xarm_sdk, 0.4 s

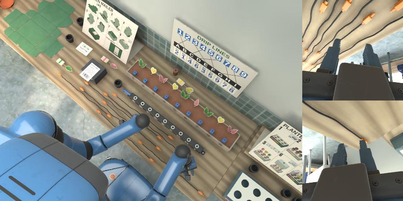R 395 -253 105, -13 -42 -90, 85 -52 12, 28. L 393 162 103, -9 34 -94, -85 -51 -10, 46. Base. Camera 182 -172 1510, 27 23 -94, 66 -75 0
right.set_servo_cartesian([395.2, -252.9, 104.6, 172.6, 25.1, 55.4])
right.set_gripper_position(250)
left.set_servo_cartesian([393.5, 161.7, 103.1, -173.7, 19.3, -57.1])
left.set_gripper_position(416)
base.move(0.0, 0.0, 0.0)

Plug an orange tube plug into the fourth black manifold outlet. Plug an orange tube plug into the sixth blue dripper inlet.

right.set_servo_cartesian([393.7, -252.5, 105.6, 172.5, 25.1, 55.4])
left.set_servo_cartesian([392.5, 162.7, 103.0, -173.7, 19.3, -57.1])
base.move(26.3, -6.1, 0.9)
